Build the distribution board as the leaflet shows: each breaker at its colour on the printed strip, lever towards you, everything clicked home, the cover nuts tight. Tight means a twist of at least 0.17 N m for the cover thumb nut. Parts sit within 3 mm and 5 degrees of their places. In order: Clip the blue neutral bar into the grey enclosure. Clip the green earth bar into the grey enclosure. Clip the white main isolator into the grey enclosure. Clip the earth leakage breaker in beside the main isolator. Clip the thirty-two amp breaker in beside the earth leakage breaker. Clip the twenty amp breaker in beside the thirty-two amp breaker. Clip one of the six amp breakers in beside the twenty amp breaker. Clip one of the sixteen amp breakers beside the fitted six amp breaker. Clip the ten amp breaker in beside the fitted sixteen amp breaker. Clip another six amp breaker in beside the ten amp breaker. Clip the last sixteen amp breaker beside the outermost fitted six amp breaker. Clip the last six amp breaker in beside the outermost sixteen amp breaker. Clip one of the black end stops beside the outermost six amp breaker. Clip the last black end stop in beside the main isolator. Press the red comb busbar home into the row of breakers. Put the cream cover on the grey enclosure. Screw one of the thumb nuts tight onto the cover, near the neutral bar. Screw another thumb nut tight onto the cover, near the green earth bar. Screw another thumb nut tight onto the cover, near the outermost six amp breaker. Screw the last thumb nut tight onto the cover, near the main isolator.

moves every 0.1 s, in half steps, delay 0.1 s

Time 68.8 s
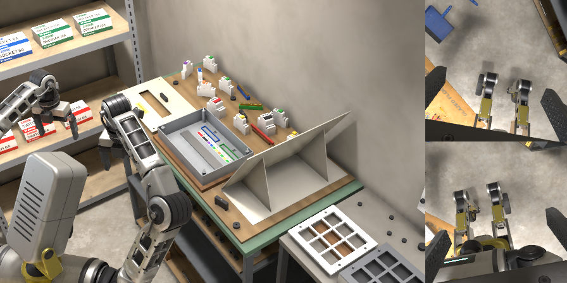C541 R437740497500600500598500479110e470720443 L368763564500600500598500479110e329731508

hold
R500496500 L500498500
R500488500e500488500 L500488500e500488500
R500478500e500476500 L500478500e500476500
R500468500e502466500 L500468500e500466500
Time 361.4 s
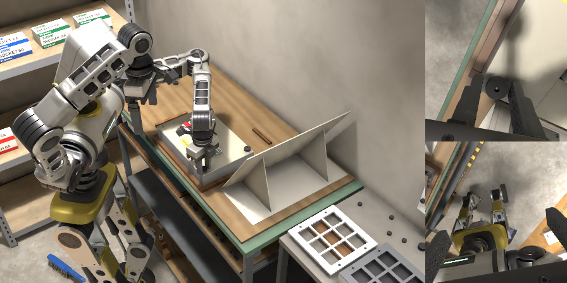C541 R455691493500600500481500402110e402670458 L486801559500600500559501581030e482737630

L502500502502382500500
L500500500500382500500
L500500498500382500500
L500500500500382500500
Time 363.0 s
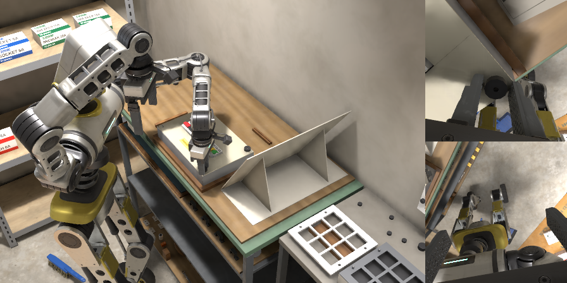C541 R455691493500600500481500402110e402670458 L486801559500600500478500402030e481741631

L500500500500382500500
L500500500500384500500
L500500500498386500500
L500500500500400500500
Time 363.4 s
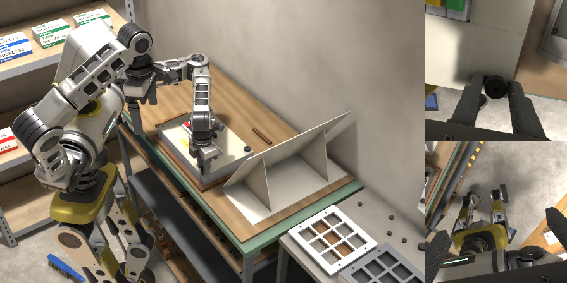C541 R455691493500600500481500402110e402670458 L486801559500600500561500421030e481742631

L500500500500422500487e500500500
L500500500500456500500
hold
L500500500500498500500
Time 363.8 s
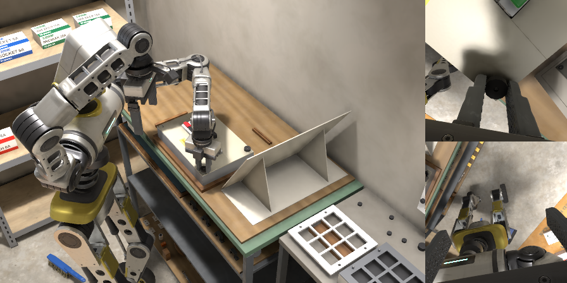C541 R455691493500600500481500402110e402670458 L486801559500600500591500458024e481743631

hold
hold
L500500500500520500500
L500500500500546500500
L500500500500578500500
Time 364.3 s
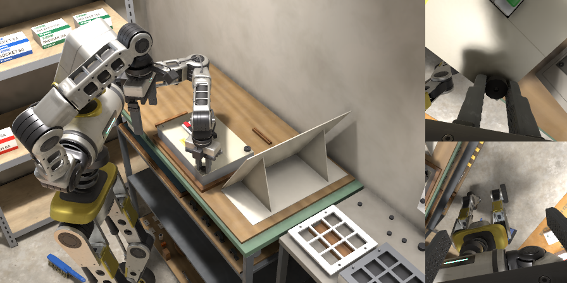C541 R455691493500600500481500402110e402670458 L486801559500600500586500449024e481743631

L500500500500604500500
L500500500500616500500e500492502
L500500500500618500500
L500500500500618500500
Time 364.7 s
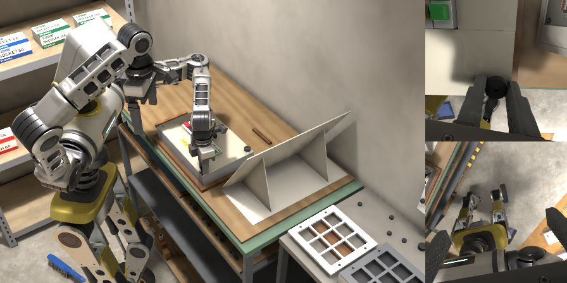C541 R455691493500600500481500402110e402670458 L486801559500600500526500403024e481742631

L500500500500618500500e502488498
L500500500500618500500
L500500500500618500500
L500500500500618500500
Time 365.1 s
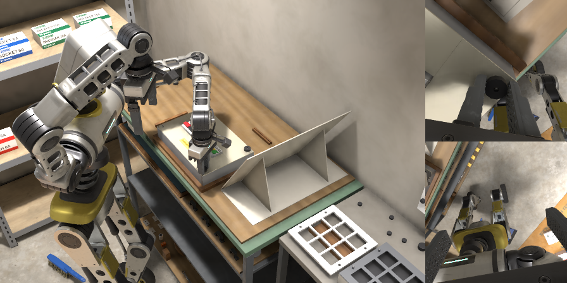C541 R455691493500600500481500402110e402670458 L486801559500600500441500419024e481740631

L500500500500618500500
L500500500500618500500e500492500
L500500500500618500500
L500500500500618500500
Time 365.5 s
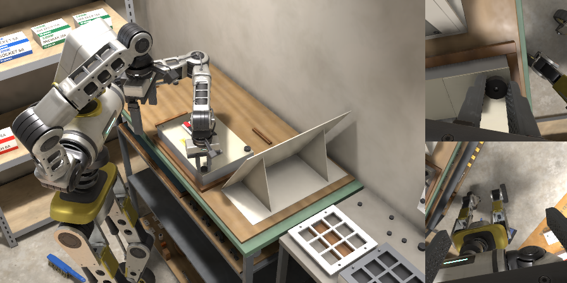C541 R455691493500600500481500402110e402670458 L486801559500600500400500494024e481739631

L500500500500618500500
L500502500500618500500e502490496
L500502500500618500500
L500502500500618500500
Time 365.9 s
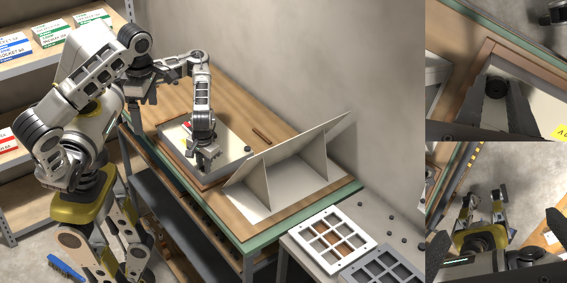C541 R455691493500600500481500402110e402670458 L486801559500600500433500574024e481738631

L498502500500618500500
L498502500500618500500e502492494
L500502500500614500500
L500500500500590500500
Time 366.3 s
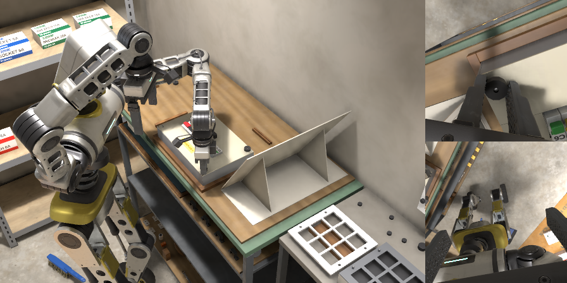C541 R455691493500600500481500402110e402671459 L486801559500600500514500599023e482737630

L500500500500562500500
L500500500500534500500
hold
hold
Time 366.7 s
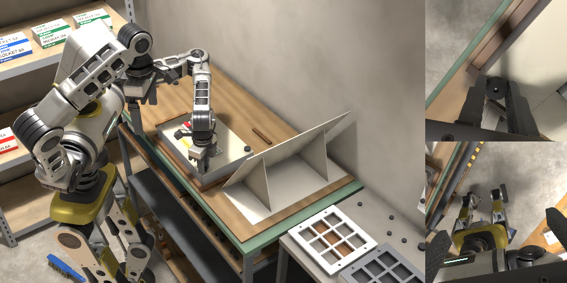C541 R455691493500600500481500402110e402670459 L486801559500600500550500587022e482737630

L500500500500518500500
L500500500500536500500
L500500500500542500500
L500500500500540500500
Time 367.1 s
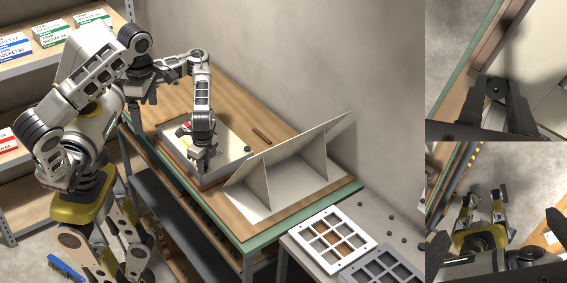C541 R455691493500600500481500402110e402670459 L486801559500600500563500578023e482737630

L500500500500526500500
hold
hold
L500500500500502500511
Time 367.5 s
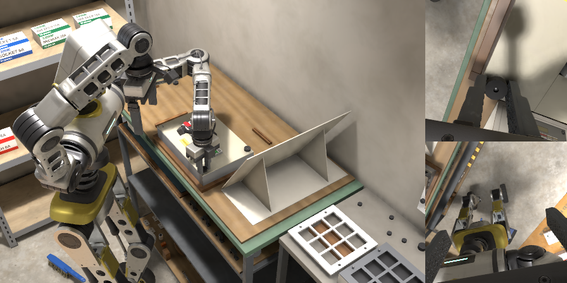C541 R455691493500600500481500402110e402670459 L486801559500600500573500568023e482737630

hold
hold
hold
L500496500
L500472502
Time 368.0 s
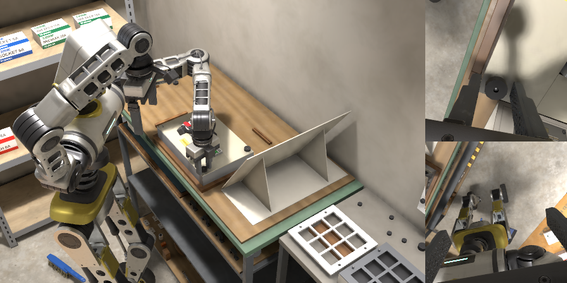C541 R455691493500600500481500402110e402670459 L486801559500600500574500568034e482737630

L498448510500496500500
L490446544500482500500e476468546
L483458580500468500508e455472580
L477476608500458500500
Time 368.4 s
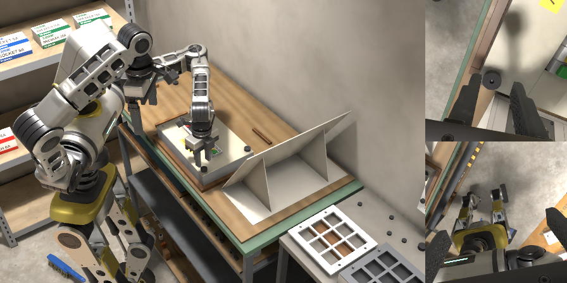C541 R455691493500600500481500402110e402670459 L485792563500600500570500572034e479732635

L473492620500452500500
L473500624500450500500
L473502624502450500500
L473502626502450502500
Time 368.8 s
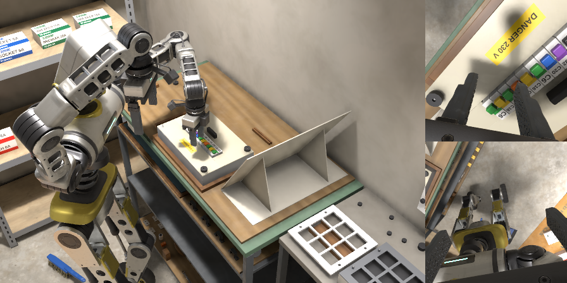C541 R455691493500600500481500402110e402671459 L480789588500600499541501591042e461733658

L473500626502450502500
L471500626502450500500
L471500624502450500500
L473500624500450500500
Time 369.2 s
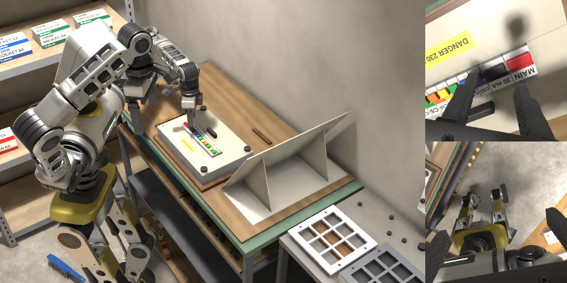C541 R455691493500600500481500402110e402671459 L474789616500600500504500600042e430737673

L475502626500450500500e380516499
L473502628502450502500e394516493
L473500626502450502500e414514487
L473500624502450500500
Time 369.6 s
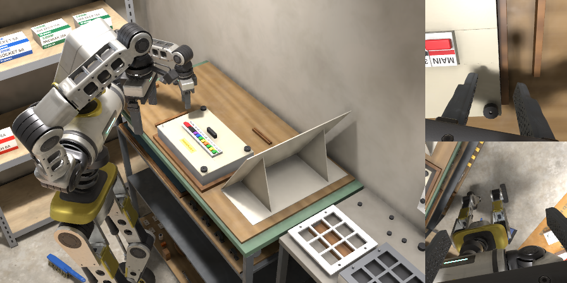C541 R455691494500600500481500402110e402670458 L468789643500600499467501594042e403740675

L473500624502450500500
L473502626502450500500e462504488
L475500626502450500500e476504492
L475500626500450500500e488500496
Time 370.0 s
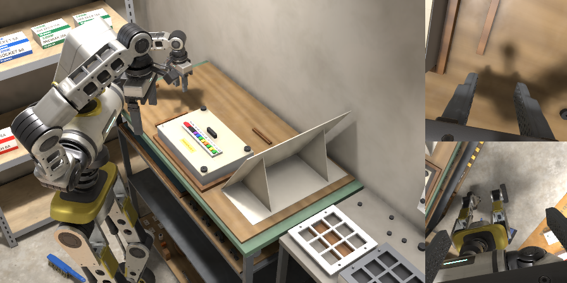C541 R455691493500600500481500402110e402670458 L462790670500600500434500575042e390741671

L475500626500450500500e500498500
L473506624502450500500e510498504
L475516620502452500500e522500508
L481538602502460500500
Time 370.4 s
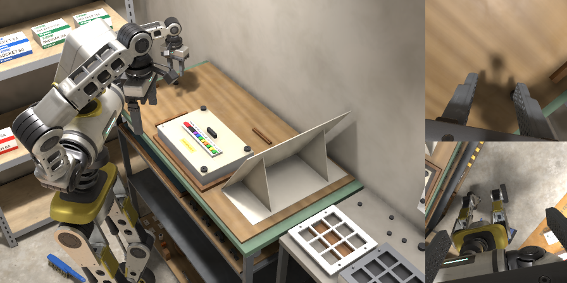C541 R455691493500600500481500402110e402670458 L455790698500600499410500545042e389741671

L487560580502470500500
L494568548502482500500
L500562522502492500500
L504538508
